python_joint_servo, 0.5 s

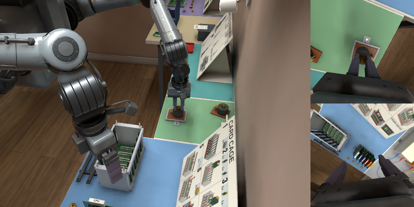R joints -14 131 19 115 -69 34 -96, 415 -402 330, 4 0 -100, 76 -65 3, 94. L joints 102 16 -127 88 -57 13 -102, 524 121 62, 0 0 -100, -99 -12 0, 21. Torso joints 579. Base. Camera 625 -726 825, -18 73 -66, 98 21 -3
right.servo_j([-0.240, 2.287, 0.327, 1.999, -1.212, 0.599, -1.672])
right.gripper.move(0.094)
left.servo_j([1.786, 0.285, -2.224, 1.529, -0.987, 0.228, -1.775])
left.gripper.move(0.021)
torso.move(0.579)
base.move(0.000, 0.000, 0.000)

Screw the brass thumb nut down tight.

right.servo_j([-0.244, 2.284, 0.326, 2.002, -1.208, 0.593, -1.670])
left.servo_j([1.843, 0.231, -2.339, 1.543, -0.880, 0.282, -2.769])
left.gripper.move(0.031)
torso.move(0.582)
